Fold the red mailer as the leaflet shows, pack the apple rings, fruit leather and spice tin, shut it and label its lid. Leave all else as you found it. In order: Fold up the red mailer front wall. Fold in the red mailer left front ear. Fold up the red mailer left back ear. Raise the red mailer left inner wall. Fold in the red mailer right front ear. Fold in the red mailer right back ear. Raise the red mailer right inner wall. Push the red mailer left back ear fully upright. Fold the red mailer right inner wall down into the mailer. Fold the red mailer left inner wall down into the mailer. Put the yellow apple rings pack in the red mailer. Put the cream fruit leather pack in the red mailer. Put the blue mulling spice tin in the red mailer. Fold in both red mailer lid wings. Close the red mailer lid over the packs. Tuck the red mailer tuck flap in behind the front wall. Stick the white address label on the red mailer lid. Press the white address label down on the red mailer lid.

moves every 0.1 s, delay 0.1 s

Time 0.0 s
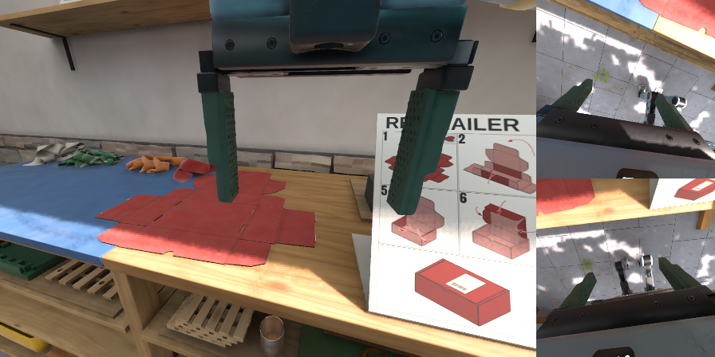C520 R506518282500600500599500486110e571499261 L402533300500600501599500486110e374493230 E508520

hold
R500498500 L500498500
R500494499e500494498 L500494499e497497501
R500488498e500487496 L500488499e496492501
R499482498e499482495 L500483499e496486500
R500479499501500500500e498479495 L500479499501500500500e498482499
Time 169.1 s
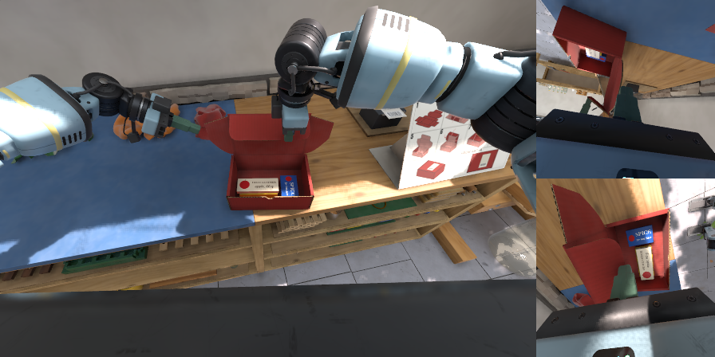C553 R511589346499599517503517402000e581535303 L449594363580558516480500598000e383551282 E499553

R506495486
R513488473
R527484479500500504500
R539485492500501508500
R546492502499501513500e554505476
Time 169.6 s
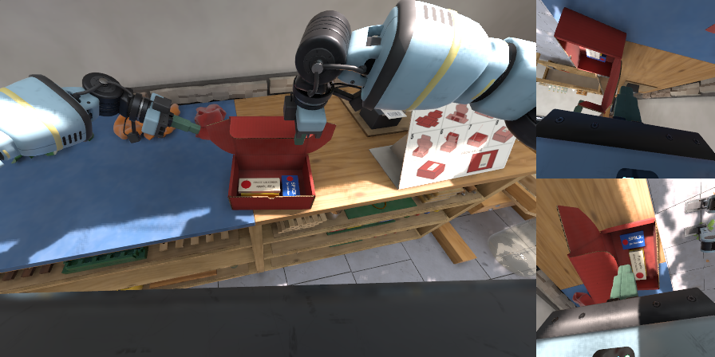C553 R522583339494598518501518402000e596534298 L449594363580557516480500598000e383551282 E499553

R546499505499500516500
R544504508499500520500
R541506512498501523500 L500499500
R535511519497501526500
R528515525496502529500
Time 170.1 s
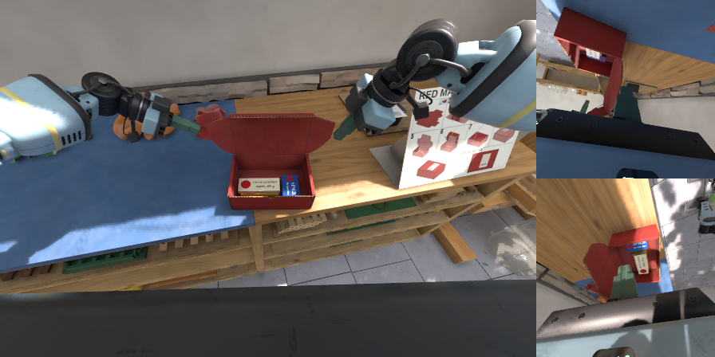C553 R545586346452587514493512401000e621544281 L449593363580558516480500598000e383551282 E499553

R521517529496503531500
R516517532496503530500
R507518535497503525500
R497516534498502519500
R494510521499501511500
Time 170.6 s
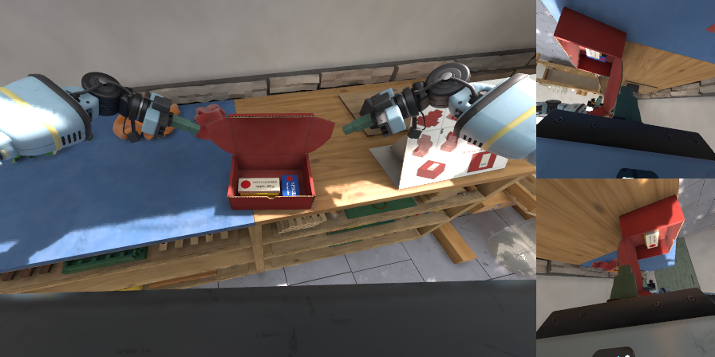C554 R550594361421560512485501401000e618560281 L449594363580558516480500598000e383551281 E499553

hold
hold
R500499500
hold
hold
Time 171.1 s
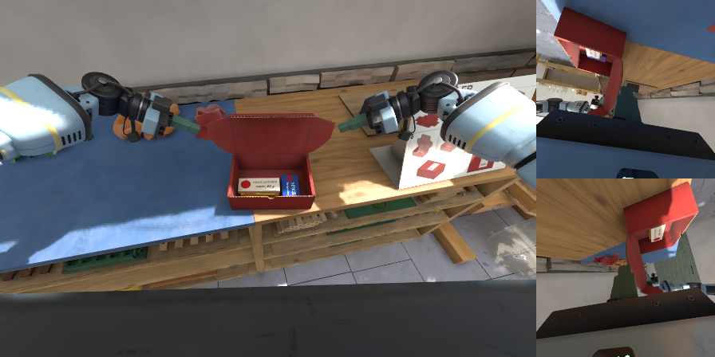C554 R549595363419557513485500401000e616561282 L449594363580558516480500598000e383551281 E499553

hold
R500500499
R499500499 L501500500
R497501500 L503500500
R496501500 L505500500
R496500500 L505500500
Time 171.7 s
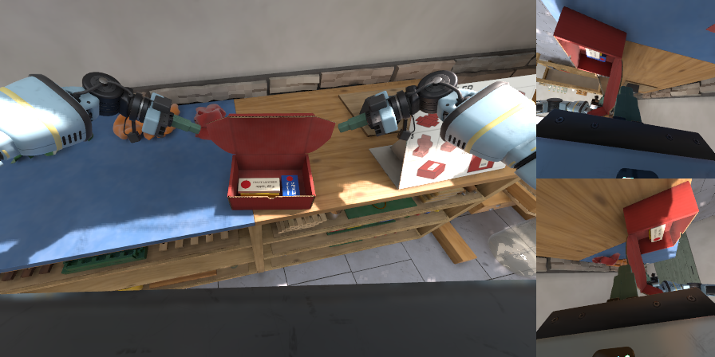C554 R548595363419557513485500401000e616561282 L450594363580558516480500598000e383551282 E499553

R496500499 L505500500
R496500499 L505500500
R496500500 L506500500
R496500500 L505500500
R496500500 L505500499
